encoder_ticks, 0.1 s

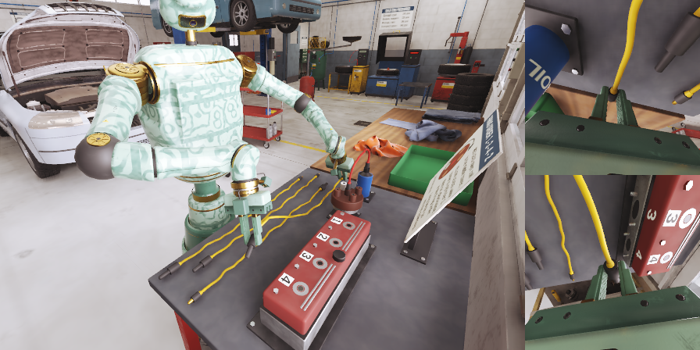R joints 70 42 -87 105 81 -103 -8, 491 -230 155, 30 -21 -93, 92 30 24, 20. L joints 51 48 -75 81 69 -98 -20, 464 427 44, 7 46 -89, -100 3 -6, 16. Torso joints 416. Base. Camera 819 -580 588, -57 68 -46, 78 63 -2
2849,2526,1059,3238,2967,872,1960,20,2625,2599,1196,2972,2838,928,1817,16,416,0,0,2048

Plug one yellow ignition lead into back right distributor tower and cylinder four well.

2836,2556,1088,3249,2951,928,1974,0,2647,2681,1232,3111,2901,886,1861,0,416,0,0,2048
